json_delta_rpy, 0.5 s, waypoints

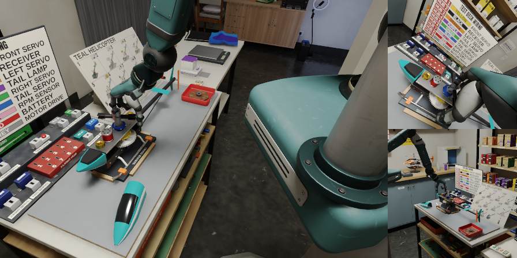R 381 431 198, 0 0 -100, 62 78 0, 46, tips 15 4 124, 17 86 126, 6 44 74. Base. Camera -187 359 604, 76 -17 -63, -18 -98 5

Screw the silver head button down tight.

{"arm": {"position": {"x": 2.2, "y": 15.2, "z": 0.0}, "rotation": {"roll": 0.0, "pitch": 0.0, "yaw": 0.8}, "grip": 0.55, "thumb": {"thumb_x": 0.5, "thumb_y": -0.4, "thumb_z": 0.1}, "index": {"index_x": -2.0, "index_y": 11.4, "index_z": -1.6}, "middle": {"middle_x": 0.0, "middle_y": 0.1, "middle_z": 0.0}}}
